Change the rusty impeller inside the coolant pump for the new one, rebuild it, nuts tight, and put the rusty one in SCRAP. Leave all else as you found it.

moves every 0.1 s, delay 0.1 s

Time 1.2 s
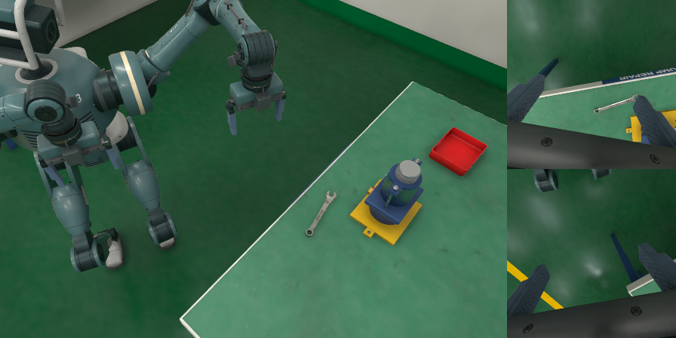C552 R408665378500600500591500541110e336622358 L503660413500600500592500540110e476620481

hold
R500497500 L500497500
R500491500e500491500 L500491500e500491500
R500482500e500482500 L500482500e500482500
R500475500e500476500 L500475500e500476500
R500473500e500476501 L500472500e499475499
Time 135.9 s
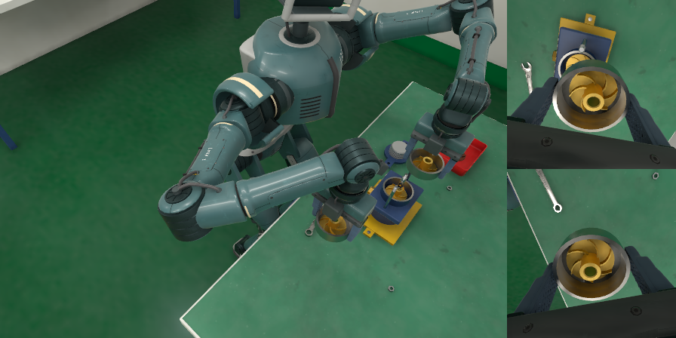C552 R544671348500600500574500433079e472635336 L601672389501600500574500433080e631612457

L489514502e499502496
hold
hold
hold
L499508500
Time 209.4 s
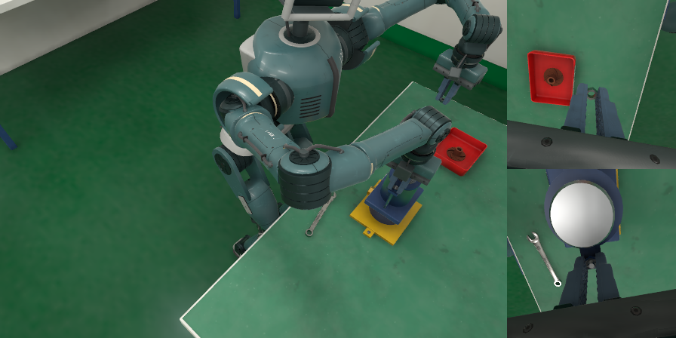C552 R588682379500600500580500440012e522621342 L634670446500600501437500578012e642626519

R500500500500543500500
R500500500500554500500e499488505
R500500500500555500500
R500500500500555500500
R500500500500555499500e499487507
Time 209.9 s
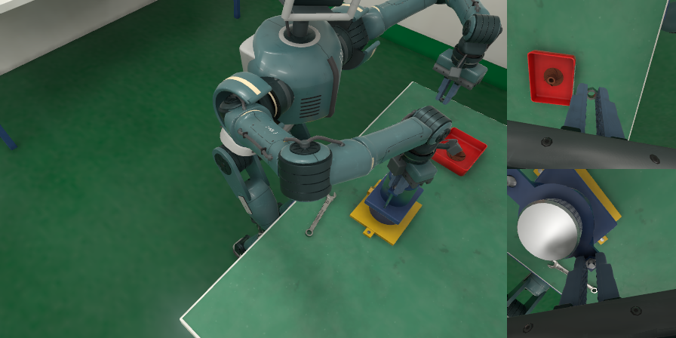C552 R588682379500600500514500401012e522616344 L634670446500600501437500578012e642626519

R500500500500555499500
R500500500500554500500
R500500500501554500500
R500500500501555500500e499485509
R500499500500555500500
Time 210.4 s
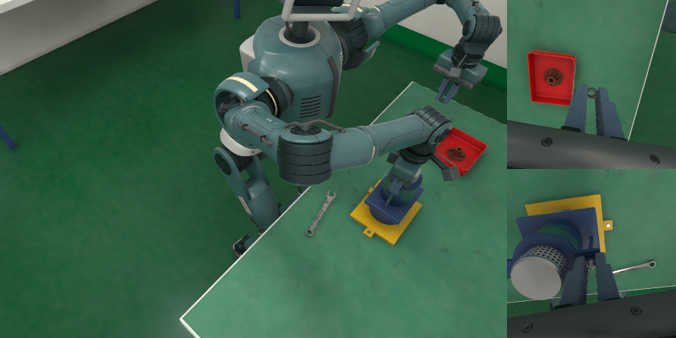C552 R588682379500600500426500433012e522609348 L634670446500600501437500578012e642626519

R500499500500555500500
R500499500500555499500
R500499501500551499500
R500499500500533500500
hold
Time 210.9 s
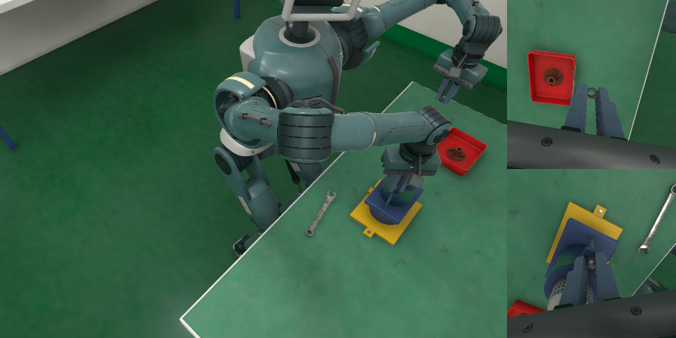C552 R588682379500600500402500519012e522602353 L634670446500600501437500578012e642626519

hold
R500499500500500500500
hold
R500499500500500500510
R500499500500500500509
hold
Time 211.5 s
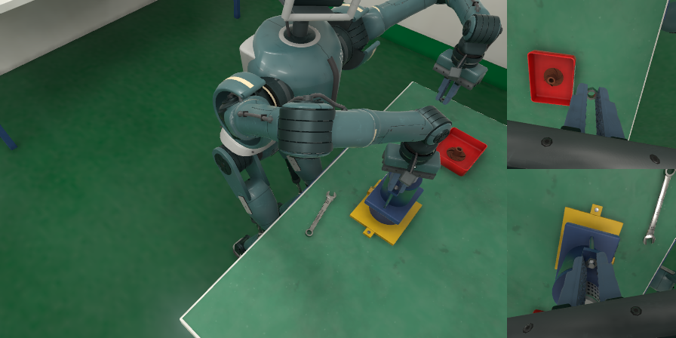C552 R588682379500600500403500524021e522602353 L634670446500600501437500578012e642626519

hold
R500498500
R500486501
R499473501500498500500
R490472505500488500500
R481479509500476500509e481494498
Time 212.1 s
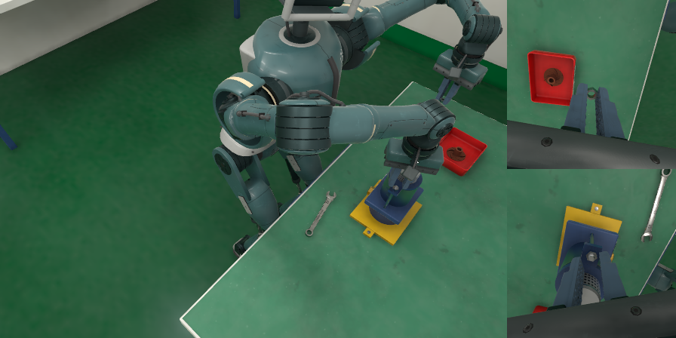C552 R588675380500600500402500521021e518600354 L634670446500600501437500578012e642626519

R472489513500466500500
R469497516500460500500 L499499498
R469505516500458500500 L492499485
R471512514500457501500 L484499471500499500500
R475518511500457501500 L476499458
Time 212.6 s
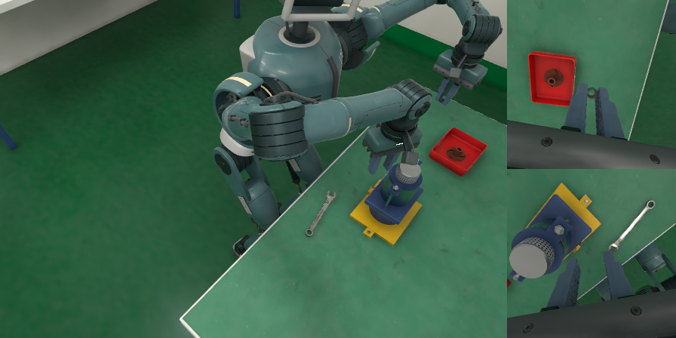C552 R573672387501600500409500458030e509602348 L632670442500600501437500578012e643623513

R480523509500457500500e498515488 L471499451499499500500e502478448
R484528508500456500500e502516489 L469499447499499500500e498478443
R487530506500455500500e505518489 L469499447499498501500e494482442
R489531506500455500500 L470499447
R490531505499455500500 L471499448
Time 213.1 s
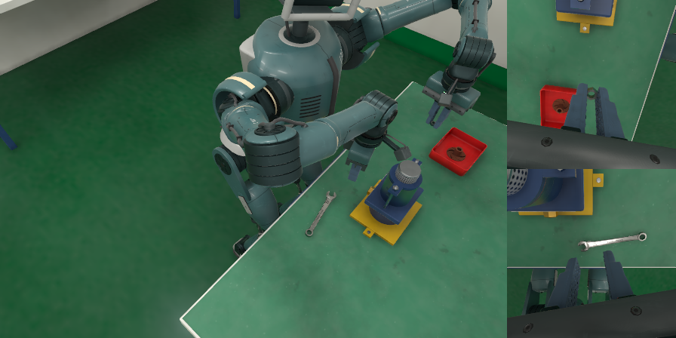C552 R564685391500600500467500406030e510611342 L617669417500600501435500576012e641614484

R490531505499456500500 L475499456500499500500
R490532505500456501500 L481499467
R490532505500457501500e509519494 L490499482
R490533505500457500500e509518496 L496500494499500500500
R490534505500458500500e510519496
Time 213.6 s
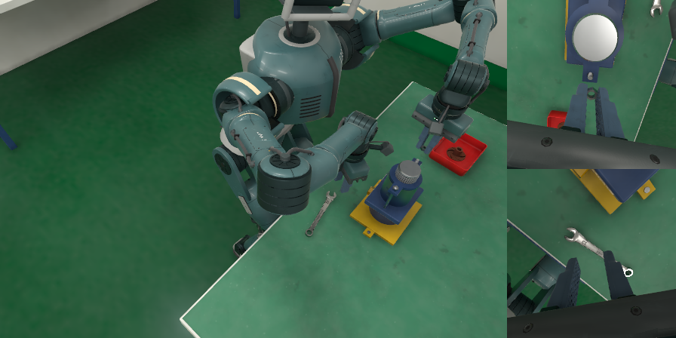C552 R559702394500600500544500410030e515622339 L607669400500600501434499575012e636612468

R491536505500461500500e512521496
R493534503500469500500
R496528502500479500500 L501500500
R498516501500489500500
hold
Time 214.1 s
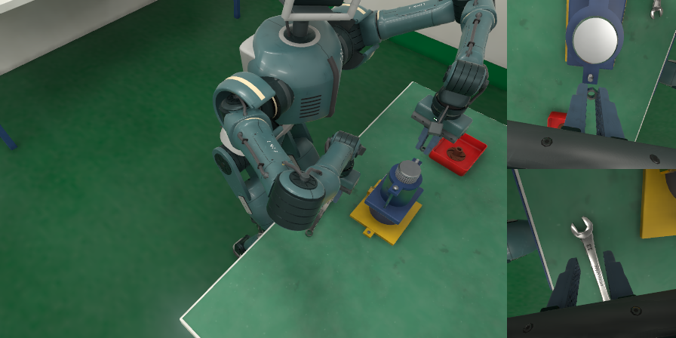C552 R555718396500600500584500446030e520631337 L607669400500600500434500575012e636612469

hold
hold
R497509493 L501512500500497500500
R493518488 L501524500500494500500
R494521490500501500500 L500526499500495500500e502506498
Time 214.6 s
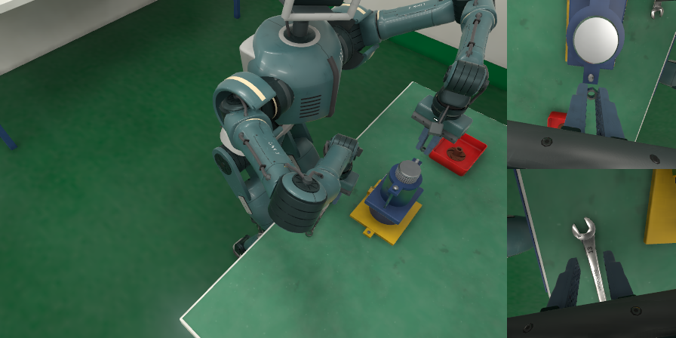C552 R554721394500600500585500447030e518634336 L607672400500600500432500573012e637614468

R498516496 L500519499
R500509499 L500514500
L500512501
R500502500 L500507500
hold
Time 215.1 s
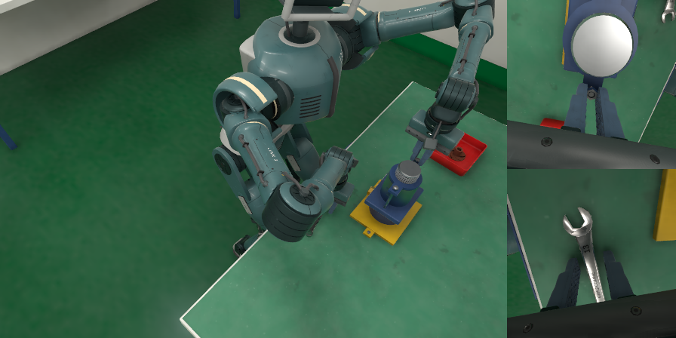C552 R553726393500600500585500447030e518637336 L607680399500600500430500571012e638616467

hold
R500502500500500500470
hold
hold
hold
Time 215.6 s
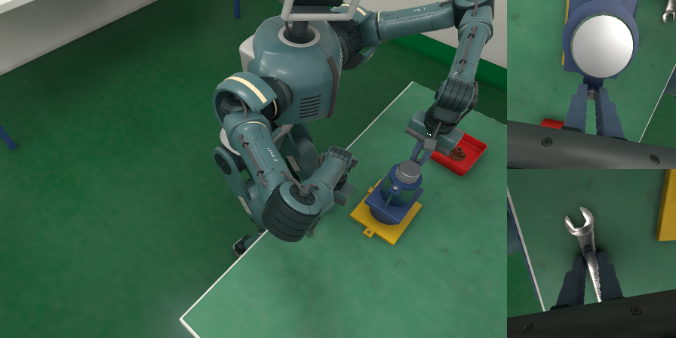C552 R553726393500600500585501447014e518637336 L607680399500600500430500571012e638616467

hold
hold
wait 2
R501486499 L500502500500524500500
R501468499e490476502 L500502500500548500500
R501450500e483465504 L500502500500560500500
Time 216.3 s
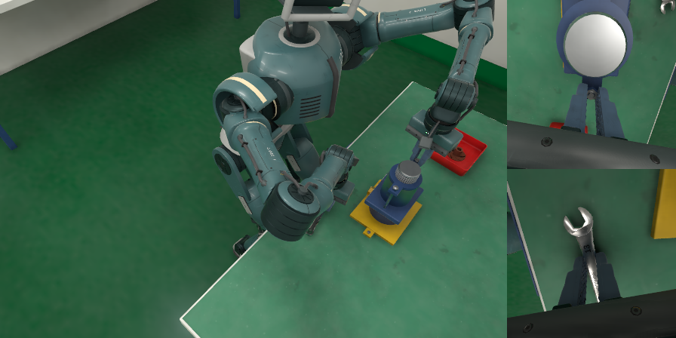C552 R553720393500600500585500447013e516633336 L607681400500600500455500590012e639618467

R500440500500499500500e477463506 L500502500500562500500
R499436501e473466506 L500502500500562500500
R499434501500499500500e474469508 L500502500500562500500
R500435500500499501500e475473508 L500502500500562500500
R499437496500498501500e474478507 L500502500500562500500
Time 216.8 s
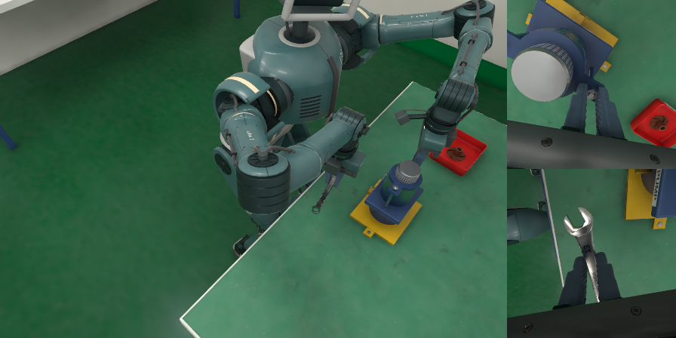C552 R553688393501600500585499448013e503615339 L607681400500600500559500581012e641624466

R496446481e466491502 L500502500499562500500
R493459463e458504497 L500502500499562500500
R490478447500499500500e455518494 L500502500500562500500
R488493438e457527493 L500502500500562500500
R487501435500499501500e461528495 L500502500500562500500
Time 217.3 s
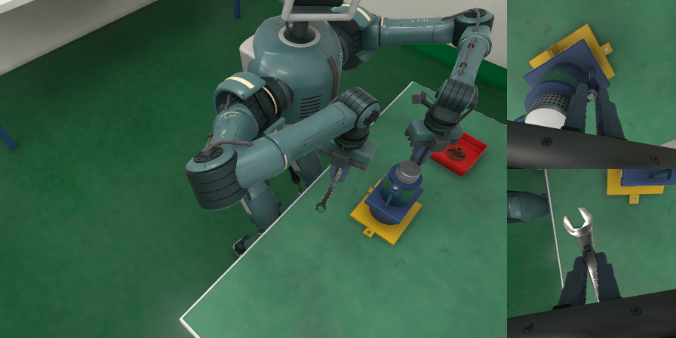C552 R549670373501600500587499450013e482619338 L607681400500600500599500485012e643630466

R488502437e468524498 L500502500500562499500
R490502445e476518500 L500502500500563499500
R492502457 L500502500500563500500
R495501475 L500502500500562500500e501508498
R498501490 L500502500500562500500
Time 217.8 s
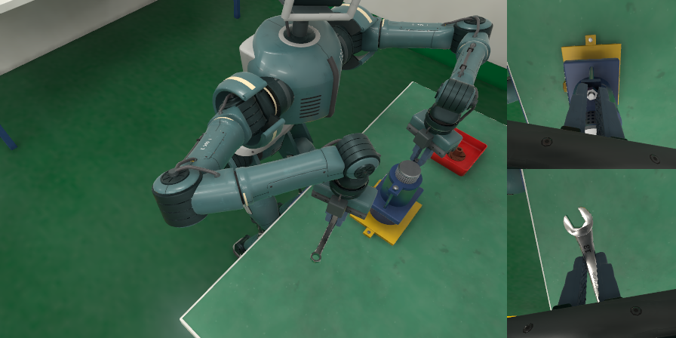C552 R544671349500600501587500451013e470628338 L607681400500600500533500406012e643634465

L500502500499562500500
L500502500499562500500e501508499
L500502500500562500500
L500502500500562500500
L500502500500562500500e501505500
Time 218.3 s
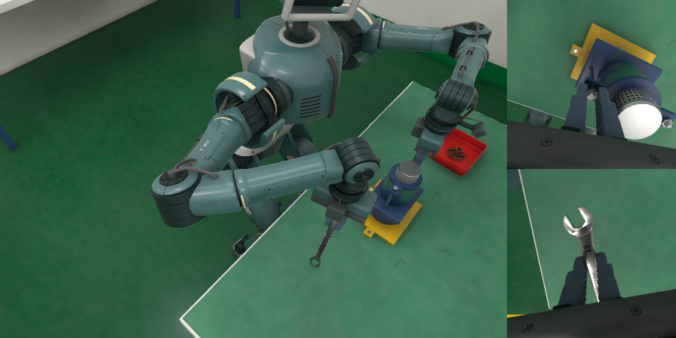C552 R544671349500600500587500451013e470628338 L607681400500600500431500427012e644638464

L500502500499562500500
L500502500499562500500
L500502500500559500500
L500502500500538500500
L500502500500516500500
